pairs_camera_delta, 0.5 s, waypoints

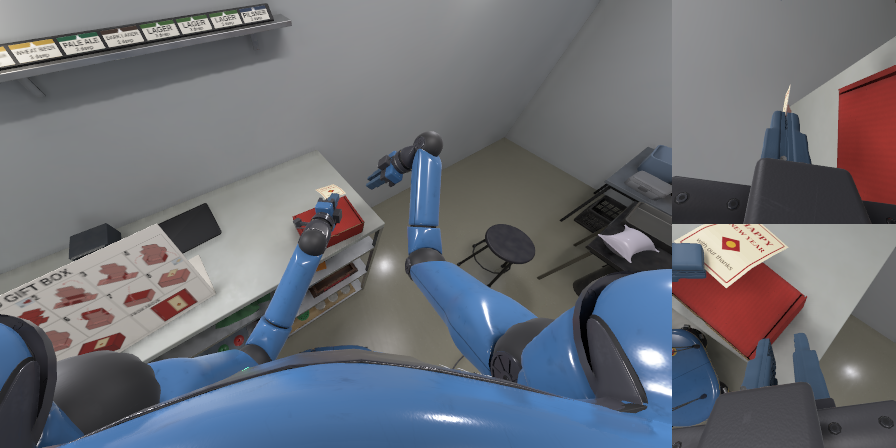R 124 -145 776, -54 29 79, 23 -85 47, 20. L -5 -90 765, 26 -64 72, 8 76 64, 0. Base. Head -4 56. Camera 791, 0 -56 -83

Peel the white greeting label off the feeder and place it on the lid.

R: position x=-46 y=+0 z=+76 rotation rx=-4.5 ry=-5.8 rz=-27.3 | L: position x=+7 y=+50 z=+24 rotation rx=+4.8 ry=-1.0 rz=-2.1 grip=-1 | base forward=+0 left=+0 turn_left=+0.0
